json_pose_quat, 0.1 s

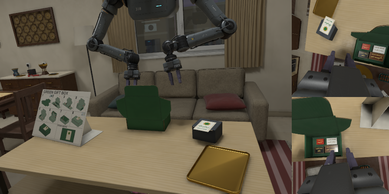R 276 -111 216, 49 2 -87, 8 -100 2, 36. L 307 182 265, 34 22 -91, -1 -97 -24, 35. Base. Camera 1464 399 545, -90 -32 -29, -30 95 -10
{"right": {"position": [0.276, -0.111, 0.216], "rotation": [0.002, 0.966, 0.043, 0.254], "gripper": 0.036}, "left": {"position": [0.307, 0.182, 0.265], "rotation": [0.119, -0.977, 0.028, -0.172], "gripper": 0.035}, "base": [0.000, 0.000, 0.000]}

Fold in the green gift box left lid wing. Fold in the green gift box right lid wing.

{"right": {"position": [0.292, -0.130, 0.222], "rotation": [-0.001, 0.961, 0.148, 0.232]}, "left": {"position": [0.316, 0.183, 0.258], "rotation": [0.099, -0.970, 0.144, -0.171]}}
